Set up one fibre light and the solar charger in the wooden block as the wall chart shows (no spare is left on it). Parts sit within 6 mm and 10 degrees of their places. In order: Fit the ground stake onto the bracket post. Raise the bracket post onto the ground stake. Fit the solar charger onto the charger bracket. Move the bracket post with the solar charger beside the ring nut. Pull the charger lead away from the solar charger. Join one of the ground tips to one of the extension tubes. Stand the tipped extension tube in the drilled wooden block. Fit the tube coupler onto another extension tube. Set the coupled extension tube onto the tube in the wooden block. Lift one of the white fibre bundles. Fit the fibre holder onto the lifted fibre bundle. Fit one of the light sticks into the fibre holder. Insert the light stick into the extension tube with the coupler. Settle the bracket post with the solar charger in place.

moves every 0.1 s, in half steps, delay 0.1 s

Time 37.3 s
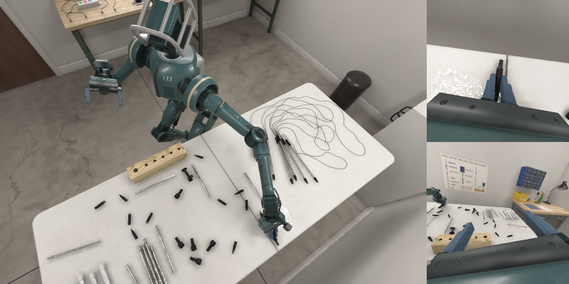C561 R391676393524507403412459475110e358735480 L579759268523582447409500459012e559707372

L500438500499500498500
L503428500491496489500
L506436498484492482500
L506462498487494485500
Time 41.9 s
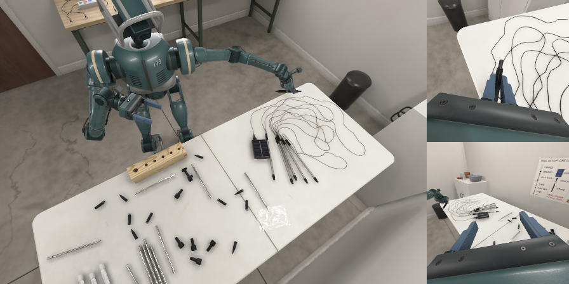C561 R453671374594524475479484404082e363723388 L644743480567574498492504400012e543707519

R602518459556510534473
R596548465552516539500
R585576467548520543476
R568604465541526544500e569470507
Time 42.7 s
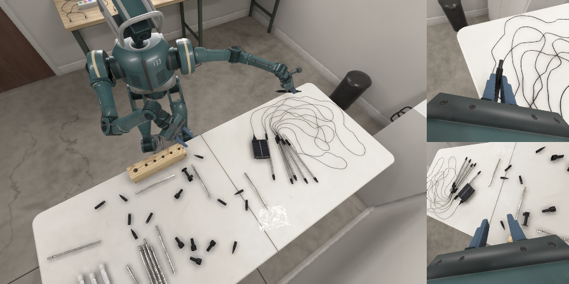C561 R481708358554581478442517421040e392706386 L645743480567574498492504400012e543707519

R486632444503540534500e519516513
R479628445496536530500e515522514
R478618453495530522500
R485594473496518511500
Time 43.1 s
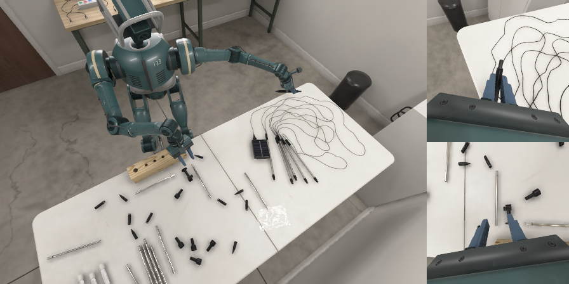C561 R476738345526591467420501441040e396710389 L644743480567574498492504400012e543707519

R495566491
R499532498
hold
hold
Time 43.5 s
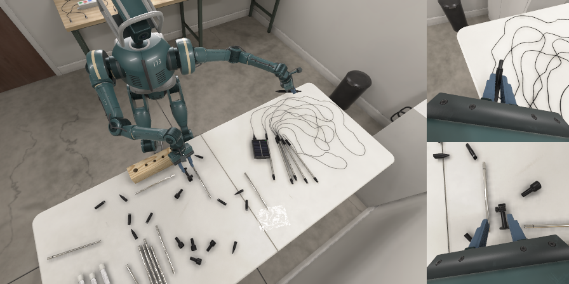C561 R476745345525590466419500441040e395714390 L645743480567574498492504400012e543707519

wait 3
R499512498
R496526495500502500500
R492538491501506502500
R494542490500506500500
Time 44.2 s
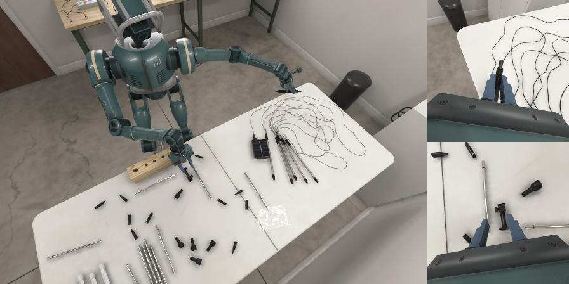C561 R475749344524591465418500443040e395716390 L644743480567574498492504400012e543707519

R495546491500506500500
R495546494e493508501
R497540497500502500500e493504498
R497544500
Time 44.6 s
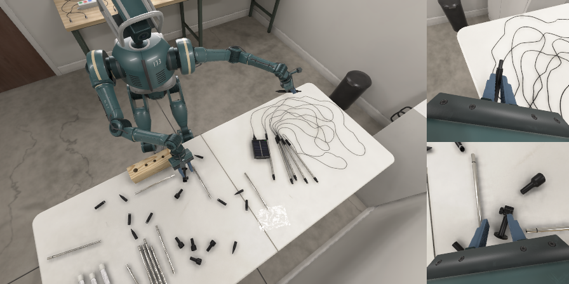C561 R475755343524590463416499445040e394717390 L644743480567574497492504400012e543707519

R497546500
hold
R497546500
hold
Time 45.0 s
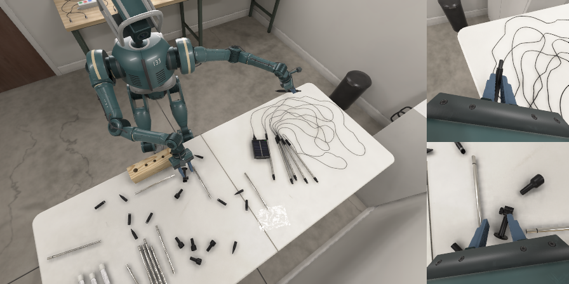C561 R475755343523589461416498445040e394717390 L644743480567574497492504400012e543707519

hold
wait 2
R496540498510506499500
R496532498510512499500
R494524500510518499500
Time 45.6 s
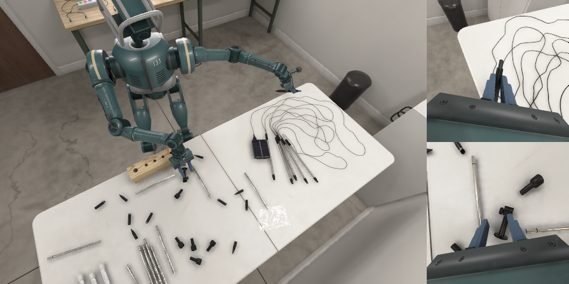C561 R475755343522589460415497448040e394717391 L644743480567574497492504400012e543707519

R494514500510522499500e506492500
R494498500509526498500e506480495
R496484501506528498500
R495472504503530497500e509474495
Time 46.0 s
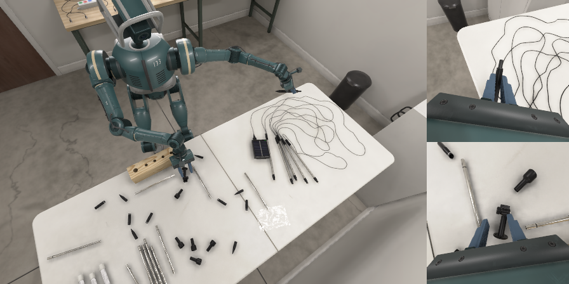C561 R473755342515591460407499463040e396714390 L645743480567574498492504400012e543707519

R492468507502528499500e506470492
R490472506500526500500e505476493
R490478506500522500500
R491484508500518500500
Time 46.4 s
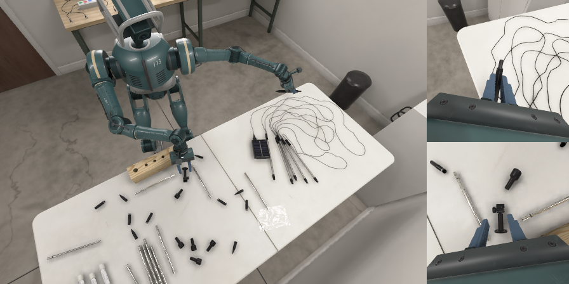C561 R472748344507591458401500484040e397709389 L645743480567574498492504400012e543707519

R492488507500514500500e503490497
R495492504500508500500e499488496
R497496500500504500500
hold
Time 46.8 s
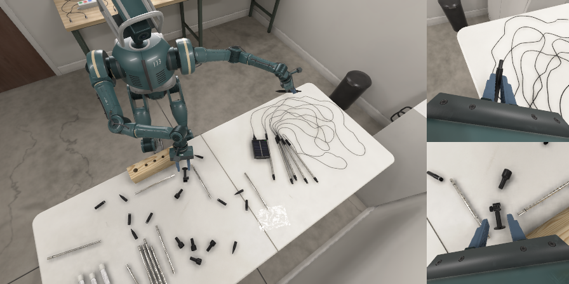C561 R471746345504590458400500490040e397707388 L645743480567574498492504400012e543707519

hold
hold
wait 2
R502512499507500502500
R505524496514502501500
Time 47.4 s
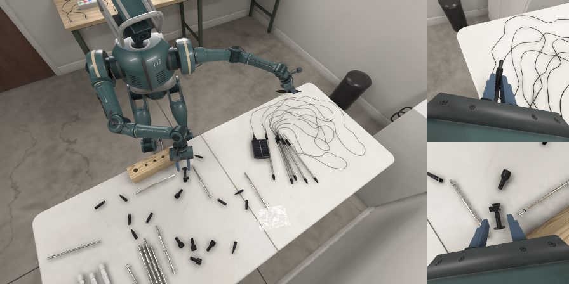C561 R471747344504591459400500491040e398707389 L644743480567574498492504400012e543707519

R505534493520504501500
R503538495523504502500
R505540496523504502500
R502540499520504501500
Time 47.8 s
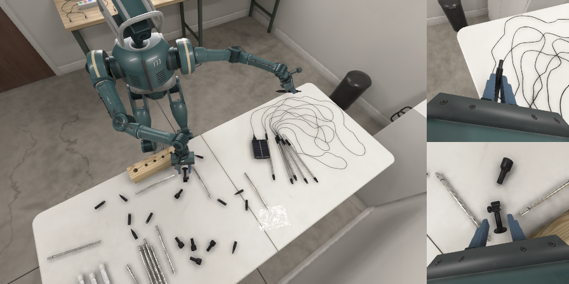C561 R472756343501597476400500494040e404706392 L644743480567574498492504400012e543707519

R501536502511502501500
R500530500
R500518500
hold
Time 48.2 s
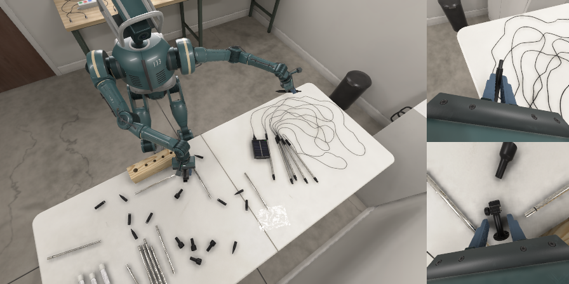C561 R472760343501598479400500495040e407706393 L644743480567574498492504400012e543707519

R500508500
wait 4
R500504500
R498502501500500500460
hold
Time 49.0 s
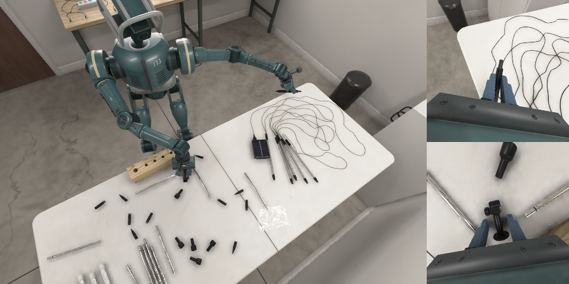C561 R472760343502598479400500495034e407707393 L645743480567574498492504400012e543707519

hold
hold
hold
hold
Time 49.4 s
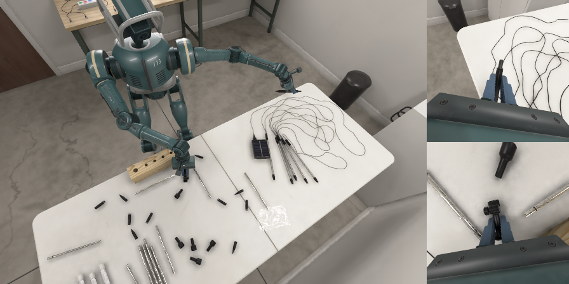C561 R471760344502598479400500495013e406707393 L645743480567574498492504400012e543707519

R499496498 L496500495
R499474498 L477496480496506501500
R502444499499498498500 L455492463493514501500
R510418497495492488500 L433486444489520502500
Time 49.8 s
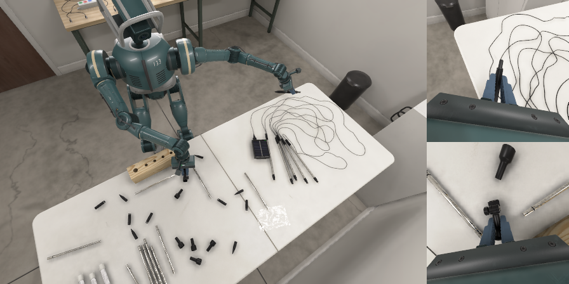C561 R472753343503598478400502493012e406705392 L638742474566574491485501401012e541709521

R522404492489484475500 L417484429486526502500
R539394485483474462500 L403480418483530502500
R555388481477468451500e456500480 L393480410481532503500
R564386479473466447500 L389478405480532504500
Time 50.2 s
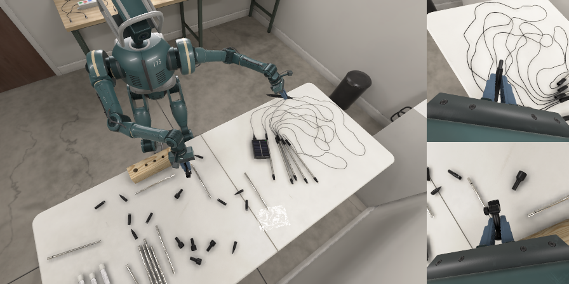C561 R480732341531590470406524475012e397702387 L620738458562573470467490406012e534716527

R564390479470468447500 L389478408481532506500
R564384479466468445500 L387478405481534506500
R561382482466470445500 L387478405480534504500
R556392489467476449500 L389478408481534503500
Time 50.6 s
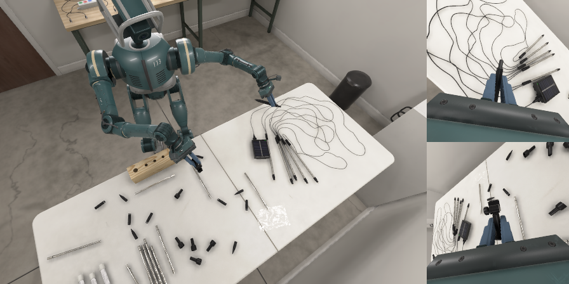C561 R493708336570562464430548447012e392703385 L596733438550568447447476419012e531720528

R548408498468480456500 L386478408481534503500
R527458519478486471500 L386476408480534504500
R507504536490494485500 L386474408480532504500
R498518528 L388474409480532504500
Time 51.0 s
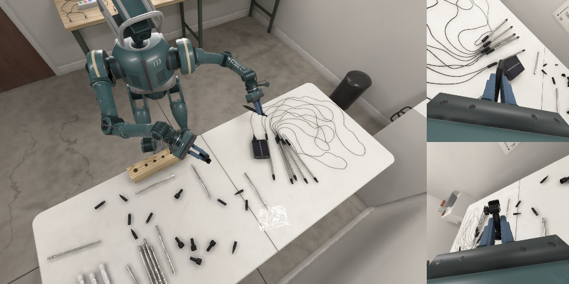C561 R499698341585538463448551432012e390708385 L569728416532559426428464440012e532722525

L385474409480534504500
L385476409481534503500
L387476412481532503500
L386474413479532503500
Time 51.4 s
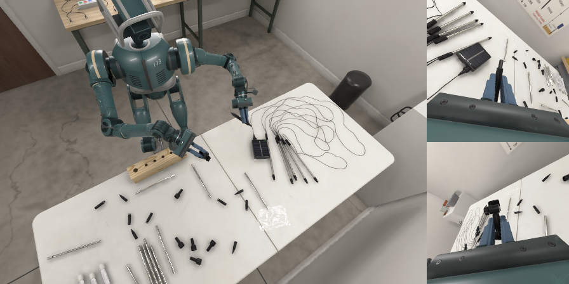C561 R499698341585538463448551432012e390709386 L548723399514550414418457462012e538719518

L389474416480532504500
L402478426483528502500
R500500500 L421482439486524502500e538448446
L429484445487522503500e532454446
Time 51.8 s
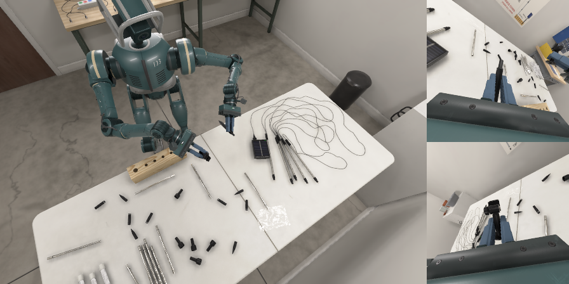C561 R499698341585538463447551432012e390709386 L527718383495539408414452485012e546711506

L430484447489520502500e522480439
L433484447489520502500e508514435
L433484447489520502500
L428484444487522500500
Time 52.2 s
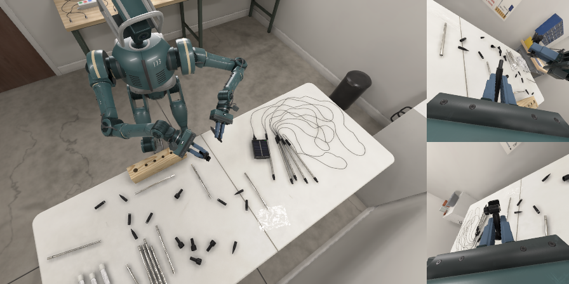C561 R499698341585538463447551432012e390709386 L512715372480531407414450502012e549713492

L417482437486524502500
L417480440486524502500
L427482449487520500500
L452488465491514502500
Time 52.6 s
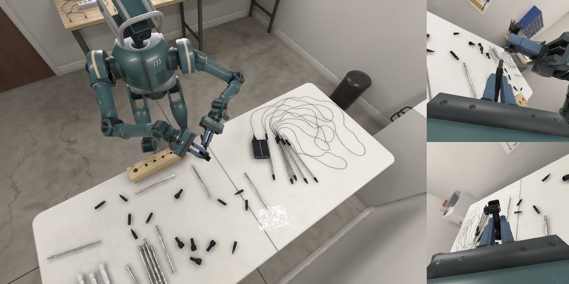C561 R499698341585538463447551432012e390709386 L495711360465521409416451521012e544722475

L481496484496506501500
L497500497
hold
hold
hold
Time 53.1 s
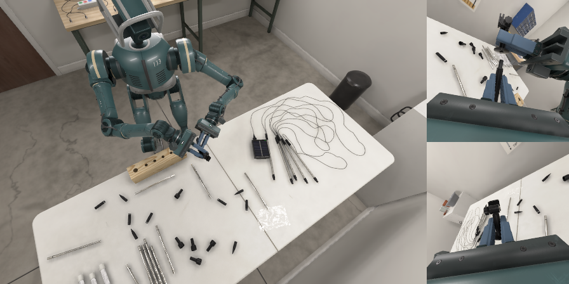C561 R499698341585538463448551432012e390709386 L492711358462519410417451524012e543723473

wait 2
R491504502499502498500
R484508506
R488508505500502497500
R497504503
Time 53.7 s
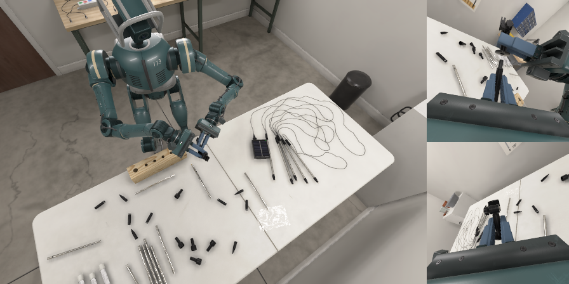C561 R497699342585537462447551432012e387711386 L492711358462519410417451524012e543723473

hold
hold
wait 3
R498502504497500500500
R498506510
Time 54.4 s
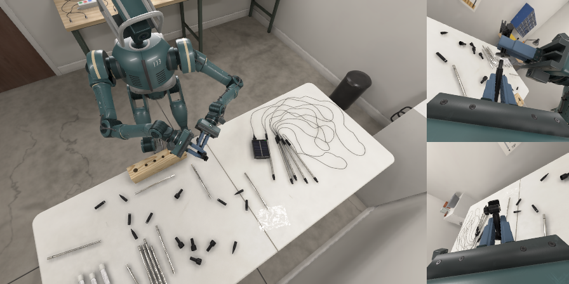C561 R497700342585536462447552432012e387712386 L493711358462519410417451524012e543723473

R498508510
R497506505 L500498497
R497506500
R497506500
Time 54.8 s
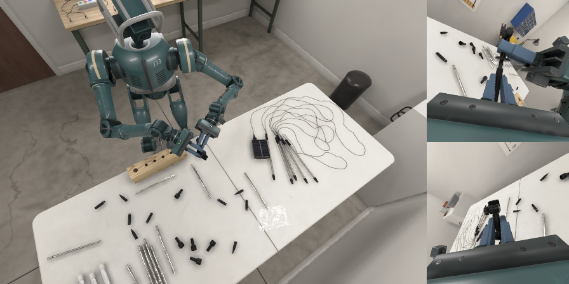C561 R496701343585536461447551432012e386713386 L492711358462520410417451524012e543723472

R497506500
R496506498
R495508497501504504500
R495506497499506508500
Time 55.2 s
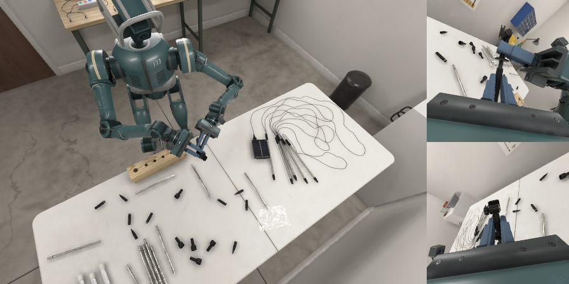C561 R496702343584537460446551433012e386714386 L492711358462520410417451524012e543723472

R493506495498508510500 L503496500498498501500
R493508495499508508500
R493508492507504499500
R495506494514500488500
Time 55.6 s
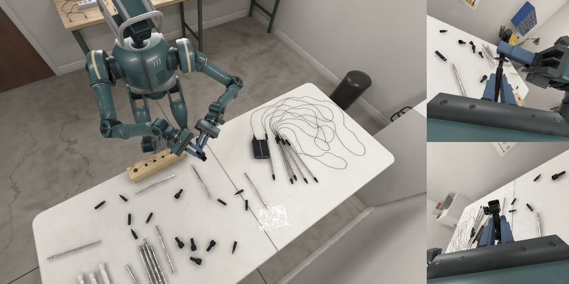C561 R495702342582539458442551436012e387713386 L492711358462521410417450524012e543723472

R495506494517498483500
R496504495517498483500
R496502498515496484500
R497502500511496485500
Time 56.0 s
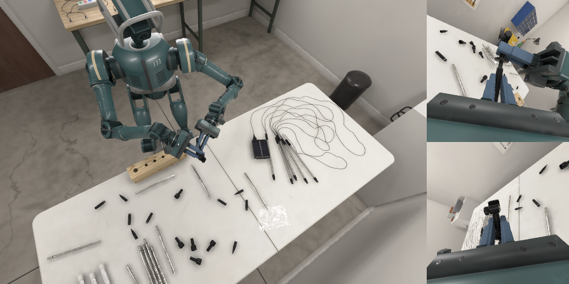C561 R495702342587533464451565442012e385717387 L492711357462520410417450524012e543723472

R498502501505506496500 L504496499
R497502503499516508500 L504496499
R497502503503516516500
R497504500507512520500
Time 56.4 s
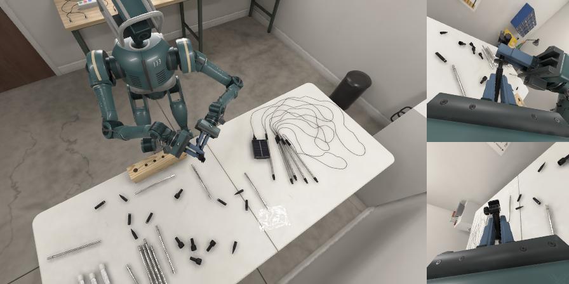C561 R495703343584536459446565447012e387717388 L492710357462519410417450524012e543723472

R498506501504506520500
R500504503499498514500
R498502504497494500500
R498500504498494486500 L502498499
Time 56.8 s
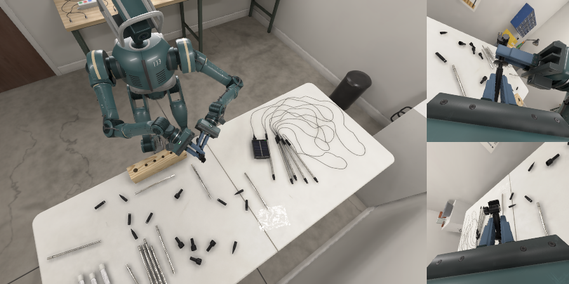C561 R495703343580544459440561448012e389714387 L492710357462519410417450524012e543723472

R498500504498496486500
hold
hold
L503500500498498501500
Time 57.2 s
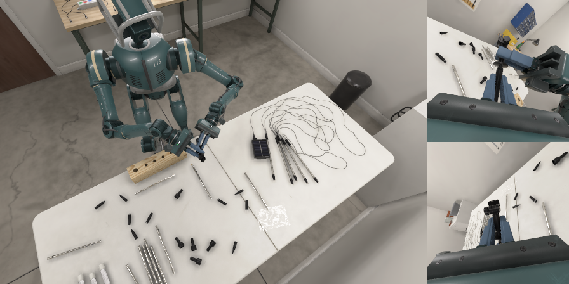C561 R495703344583538460444564447012e387717388 L492710357462519410417450524012e543723472

R499500498
hold
R497500500502498499500
R500502506502494490500 L501500502
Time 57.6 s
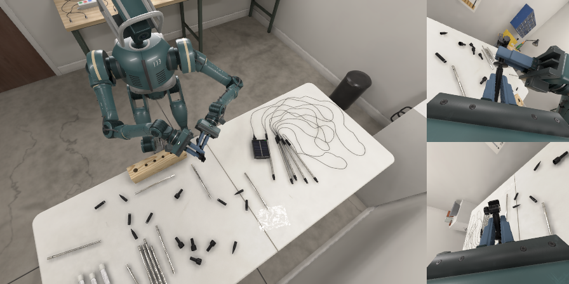C561 R495704344583538460445564447012e387717388 L492710357462519409417450524012e543723472

R499506511503494485500
R498508510502506506500
R499508508501516528500
R499506508499508517500
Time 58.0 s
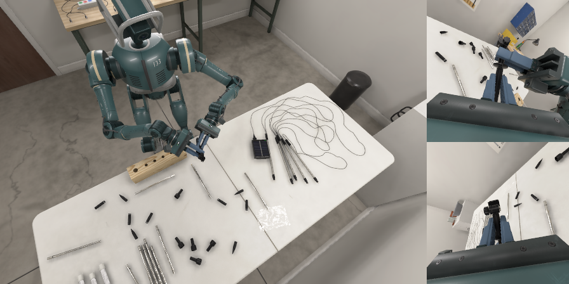C561 R495705345580542458441562449012e388717388 L492710358462519409417450524012e543723473

R500504506498494494500
R500504506500490487500
R501502507
R501502507500498500500
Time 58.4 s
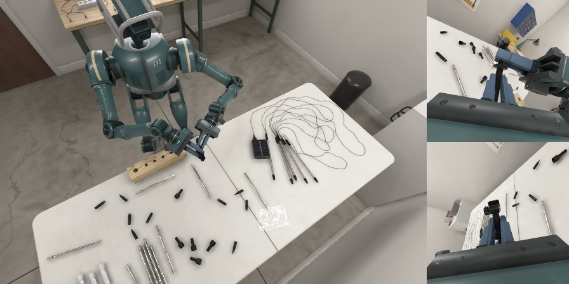C561 R495705346583538460445564447012e387719389 L492711358462519410417450524012e543723473

hold
hold
R499504508498498501500 L503492492497498500500
R500506513498496501500 L504490489e491512489
R500512518501498502500 L505486485496496501500e488514486
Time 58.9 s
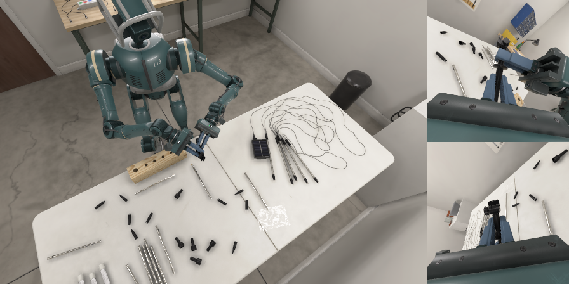C561 R495705345583538459444564447012e386719389 L492711358462519410417451525012e542724472

R500516524504498502500 L507484481495494504500
R501518528505496503500 L509480477
R503522534507492505500 L512476474493492504500
L512476474
